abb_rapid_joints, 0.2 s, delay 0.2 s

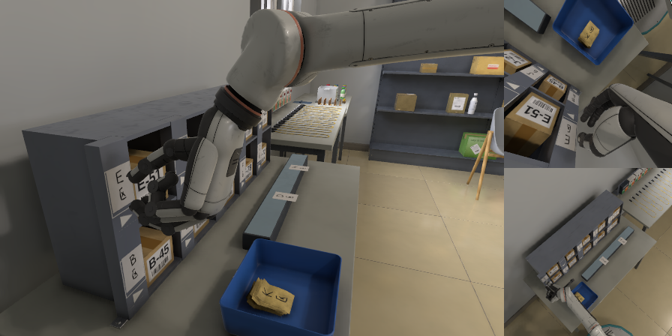R joints -7 4 94 4 58 152, 723 130 281, 90 31 -30, -34 11 -93, 23, tips 21 44 176, 34 88 178, 9 88 178, -14 58 93, -30 56 84. Torso joints 328. Base. Camera 357 410 485, 48 -80 -36, -85 -52 1
MoveAbsJ [-6.8,3.8,94.1,3.6,57.5,152.1], vmax, fine, tool0;
g_MoveTo 22.8;
Set_thumb [21.0,43.9,176.3];
Set_index [33.8,88.0,178.1];
Set_middle [8.9,87.9,178.2];
Set_ring [-13.9,57.5,93.5];
Set_little [-30.3,55.9,84.4];
Set_torso [327.9];
Set_base [0.0,0.0,0.0];

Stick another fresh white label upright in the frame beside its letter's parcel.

MoveAbsJ [1.0,0.4,101.2,5.7,58.1,141.9], vmax, fine, tool0;
g_MoveTo 18.9;
Set_thumb [22.0,44.6,176.3];
Set_index [33.8,84.3,178.1];
Set_middle [8.9,85.3,177.8];
Set_ring [-13.9,57.5,92.5];
Set_little [-30.3,55.9,83.4];
